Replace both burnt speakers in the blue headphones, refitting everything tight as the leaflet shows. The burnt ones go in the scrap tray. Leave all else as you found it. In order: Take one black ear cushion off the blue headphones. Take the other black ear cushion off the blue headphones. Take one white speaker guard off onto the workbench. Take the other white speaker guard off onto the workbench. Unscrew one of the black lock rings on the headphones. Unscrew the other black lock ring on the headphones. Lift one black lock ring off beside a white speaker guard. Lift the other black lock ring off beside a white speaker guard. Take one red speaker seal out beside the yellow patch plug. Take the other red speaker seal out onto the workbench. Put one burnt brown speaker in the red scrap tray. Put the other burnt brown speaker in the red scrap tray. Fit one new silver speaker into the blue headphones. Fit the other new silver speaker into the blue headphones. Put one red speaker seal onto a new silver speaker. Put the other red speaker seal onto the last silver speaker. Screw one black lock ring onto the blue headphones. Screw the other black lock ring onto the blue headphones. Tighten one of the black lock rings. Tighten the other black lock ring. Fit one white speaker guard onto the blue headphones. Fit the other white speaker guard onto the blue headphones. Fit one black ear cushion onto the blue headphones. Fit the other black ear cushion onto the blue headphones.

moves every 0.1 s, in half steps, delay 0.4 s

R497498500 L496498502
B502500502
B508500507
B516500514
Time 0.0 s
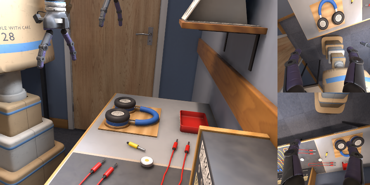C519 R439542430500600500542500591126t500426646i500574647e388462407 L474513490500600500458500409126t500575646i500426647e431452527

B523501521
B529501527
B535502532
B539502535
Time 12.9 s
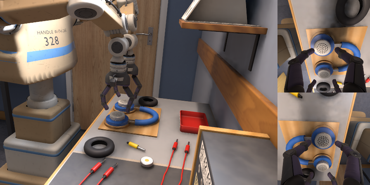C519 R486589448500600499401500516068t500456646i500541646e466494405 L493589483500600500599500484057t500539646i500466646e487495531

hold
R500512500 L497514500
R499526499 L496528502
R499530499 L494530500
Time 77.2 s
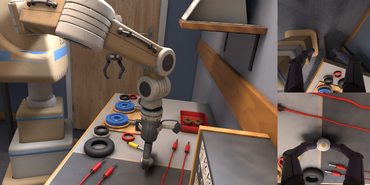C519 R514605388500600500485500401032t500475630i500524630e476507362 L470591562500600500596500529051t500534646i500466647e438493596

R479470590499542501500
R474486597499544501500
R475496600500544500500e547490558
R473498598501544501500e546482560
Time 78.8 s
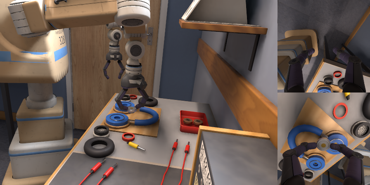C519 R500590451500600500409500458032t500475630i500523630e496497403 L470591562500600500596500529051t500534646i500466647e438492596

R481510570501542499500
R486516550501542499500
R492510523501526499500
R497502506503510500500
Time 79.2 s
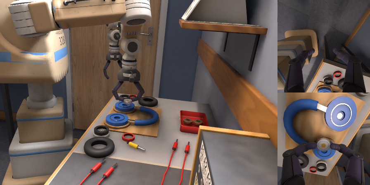C519 R495591471500600500401500489032t500475630i500523630e497497424 L470591562500600500596500529051t500534646i500466647e438493596

hold
hold
hold
hold
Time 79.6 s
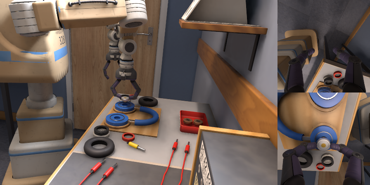C519 R492593483500600499401500515032t500475630i500523630e495500435 L470591563500600500596500529051t500534646i500466647e438493596

hold
R498498496
hold
R498498496
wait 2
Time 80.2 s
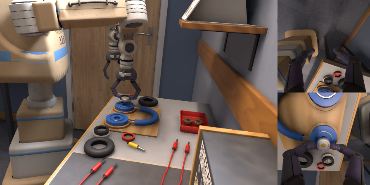C519 R492594483500600500401500516032t500475630i500523630e495500434 L470591563500600500596500529051t500534646i500466647e438493596

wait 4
R497506497
R496512496
R497514497
R499510499
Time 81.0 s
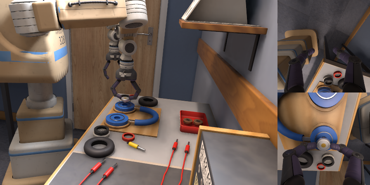C519 R492594482500600500401500516032t500475630i500523630e495500434 L470591563500600500596500529051t500534646i500466647e438493596

R497508500500500500500
R496508499
hold
hold
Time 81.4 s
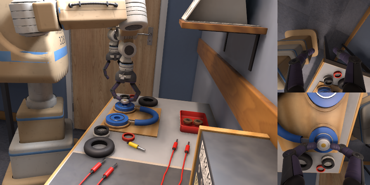C519 R492596482500600500401500516032t500475630i500523630e495502434 L470591562500600500596500529051t500534646i500466647e438493596

R500498497
hold
hold
R499504499
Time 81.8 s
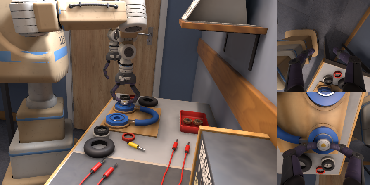C519 R491598482500600500401500516032t500475630i500523630e495503435 L470591563500600500596500529051t500534646i500466647e438493596

R499508499
R497506497
hold
hold
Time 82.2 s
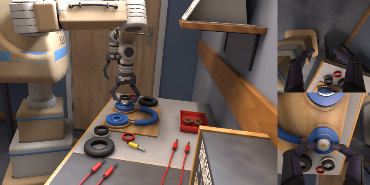C519 R492598482500600500401500516032t500475630i500524630e495503434 L470591563500600500596500529051t500534646i500466647e438493596

R499498499
Ri500494498
Rt500502499i500498499
Rt500499500i500501500
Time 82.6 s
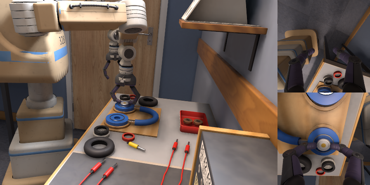C519 R492599482500600500401500516032t500475630i500523630e495504435 L470591563500600500596500529051t500534646i500466647e438493596

Rt500496500i500503500
Rt500494501i500505500
Rt500496500i500505500
Ri500504500
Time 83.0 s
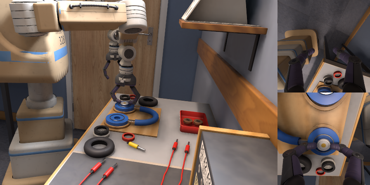C519 R492600482500600500401500516033t500475630i500524630e495504435 L470591563500600500596500529051t500534646i500466647e438493596

hold
hold
hold
R499482499
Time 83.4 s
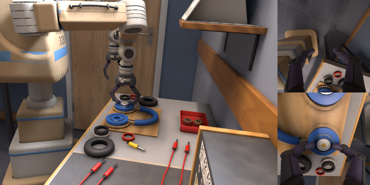C519 R492600482500600500401500516042t500470630i500528630e495504435 L470591563500600500596500529051t500534646i500466647e438493596

R499468499
R499462499
R497466497
R498478496
R499490499
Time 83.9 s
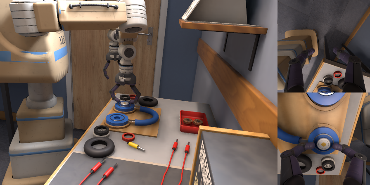C519 R492598482500600500401500516044t500469630i500530630e495504435 L470591563500600500596500529051t500534646i500466647e438493596

hold
hold
hold
hold
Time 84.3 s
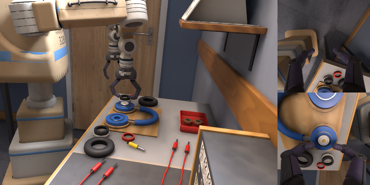C519 R492592482500600500401500516044t500469630i500530630e495500433 L470591563500600500596500529051t500534646i500466647e438493596

B500500492
B500500478
B501501463
R498498496 B501501449
B501501438
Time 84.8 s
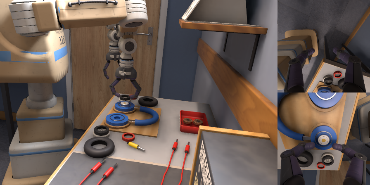C519 R492592482500600500401500516044t500469630i500530630e495500434 L470591562500600500596500529051t500534646i500466647e438493596

B501501429
B501501426
B501501428
B501501432
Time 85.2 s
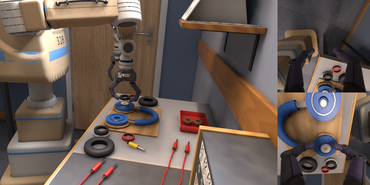C519 R492592471500600500404500528044t500469630i500530630e491500425 L480591554500600500598500518051t500534646i500466647e449493592

B501501439
B501501451
B501500466
B501500483
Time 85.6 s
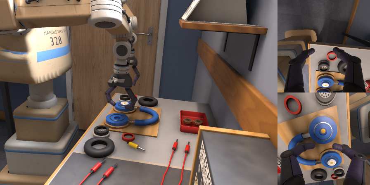C519 R488592453500600500412500547044t500469630i500530630e478500408 L493591536500600500600500497051t500534646i500466647e471493579

hold
hold
hold
hold
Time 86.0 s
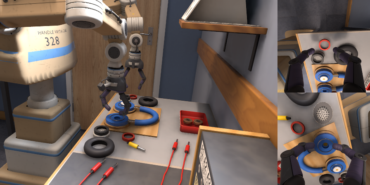C519 R484592442500600500418500558044t500469630i500530630e466500397 L500591523500600500599500484051t500534646i500466647e485493568

R499492475t500499500i500501500
R503488448i500502500
R505490419
R506494404t500499500
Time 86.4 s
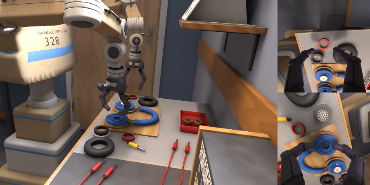C519 R484592442500600500418500558044t500469630i500530630e466500396 L500591523500600500599500484051t500534646i500466647e486493567

R507496397
R508498395
R508498398
R507498397e464496444
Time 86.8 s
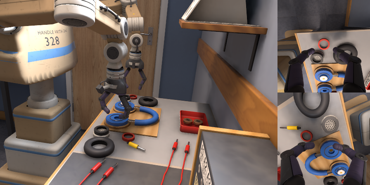C519 R485591430500600500418500558046t500469630i500531630e464499388 L500591523500600500599500484051t500534646i500466647e486493567

R508496395e463492449
R508498395
R508498398
R507498397
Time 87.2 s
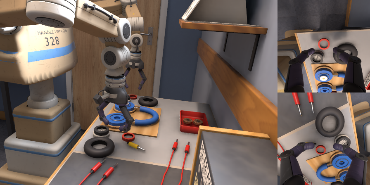C519 R487591408500600501418500558047t500468630i500532630e457498373 L500591523500600500599500484051t500534646i500466647e486493567

R507496399
R508496395
R508496398
R508498398
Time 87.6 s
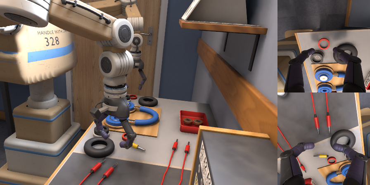C519 R490591387500600501418499558047t500468630i500532630e448497362 L500591523500600500599500484051t500534646i500466647e486493567

R508500398
R509504404
R505512428
R503516450
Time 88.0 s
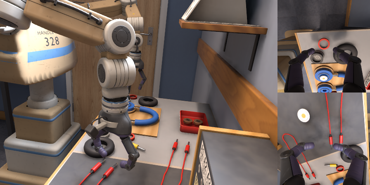C519 R492591365500600501418499558047t500468630i500532630e443498357 L500591523500600500599500484051t500534646i500466647e486493567

R501510476
hold
R497498503
hold
